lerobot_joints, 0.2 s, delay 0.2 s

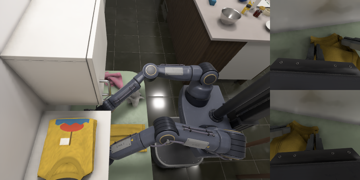R joints 3 91 50 40 -97 26 31, 799 46 824, 70 34 -62, 39 -92 -6, 4. L joints -12 80 -46 51 -82 -32 93, 801 159 822, 72 -31 -63, -34 -94 7, 5. Torso joints 506. Base. Camera 574 325 1735, -10 -51 -85, -100 4 9
{"right_j1.pos": 2.5, "right_j2.pos": 91.4, "right_j3.pos": 49.9, "right_j4.pos": 40.4, "right_j5.pos": -96.8, "right_j6.pos": 25.9, "right_j7.pos": 30.7, "right_grip.pos": 4, "left_j1.pos": -12.0, "left_j2.pos": 80.2, "left_j3.pos": -45.6, "left_j4.pos": 51.4, "left_j5.pos": -81.7, "left_j6.pos": -31.6, "left_j7.pos": 93.0, "left_grip.pos": 5, "t1.pos": 505.6, "forward.pos": 0.0, "left.pos": 0.0, "turn_left.pos": 0.0}

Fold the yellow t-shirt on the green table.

{"right_j1.pos": 8.4, "right_j2.pos": 84.5, "right_j3.pos": 47.7, "right_j4.pos": 60.0, "right_j5.pos": -135.3, "right_j6.pos": 23.0, "right_j7.pos": 72.4, "right_grip.pos": 6, "left_j1.pos": -14.1, "left_j2.pos": 71.6, "left_j3.pos": -39.8, "left_j4.pos": 68.7, "left_j5.pos": -54.6, "left_j6.pos": -34.9, "left_j7.pos": 59.0, "left_grip.pos": 6, "t1.pos": 505.3, "forward.pos": 0.0, "left.pos": 0.0, "turn_left.pos": 0.0}
